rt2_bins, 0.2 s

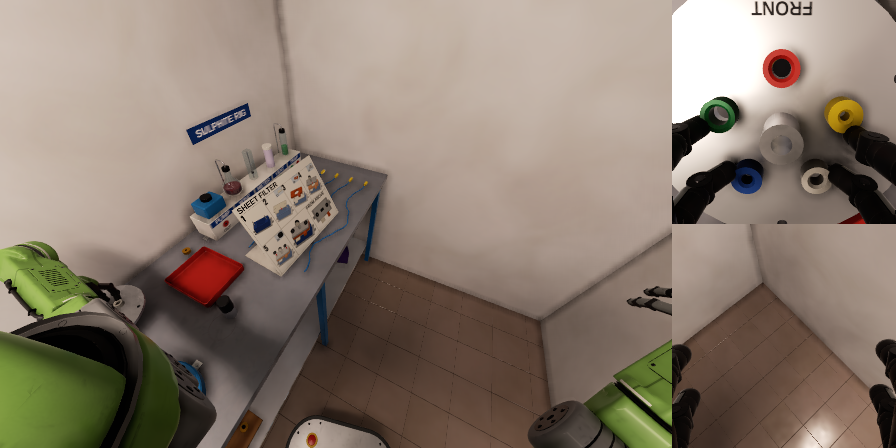R 424 -611 1120, 33 -47 -82, -82 -57 0, 126, tips 18 -74 147, 18 74 147, -18 74 147, -18 -74 147. L 266 748 908, 0 0 -100, 86 51 0, 94, tips 15 50 147, 18 -60 147, -18 -43 146, -18 41 146. Base. Camera 112 19 1577, 69 15 -70, 21 -98 0

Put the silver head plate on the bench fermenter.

0 128 128 128 128 128 128 0 128 128 128 128 128 128 128 128 128 128 128 128 135 123 144 128 128 167 96 128 128 128 128 128 129 128 128 129 128 127 129 128 128 128
